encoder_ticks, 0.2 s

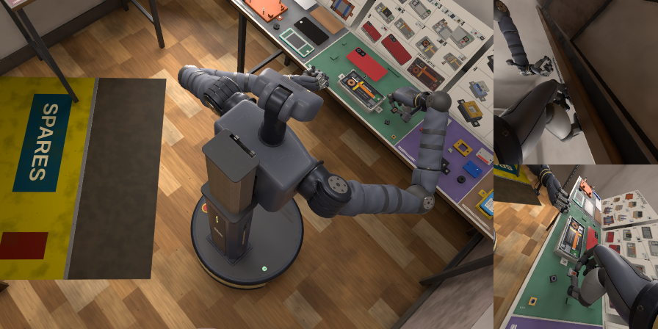R joints 63 39 -42 94 86 -87 -34, 559 -158 873, 9 -2 -100, 22 98 0, 5, tips 18 32 107, 18 60 108, 7 44 66, -10 42 59, -22 41 54. L joints 10 52 -41 125 -50 -18 1, 528 153 815, 100 6 7, -6 100 0, 8, tips 18 -30 106, 18 -64 107, 6 -43 74, -10 -40 66, -21 -39 59. Torso joints 525. Base. Camera -410 -322 2164, 30 27 -92, 72 -69 4
2768,2487,1574,3116,3026,1058,1656,5,18,32,107,18,60,108,7,44,66,-10,42,59,-22,41,54,2161,2643,1585,3470,1481,1844,2064,8,18,-30,106,18,-64,107,6,-43,74,-10,-40,66,-21,-39,59,525,0,0,2048

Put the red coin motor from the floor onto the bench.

2768,2487,1574,3116,3026,1058,1656,2,17,33,105,19,57,106,7,44,66,-10,41,59,-21,40,54,2191,2670,1558,3491,1528,1817,2048,8,18,-30,106,17,-64,107,6,-44,74,-10,-40,66,-21,-39,59,525,0,0,2048
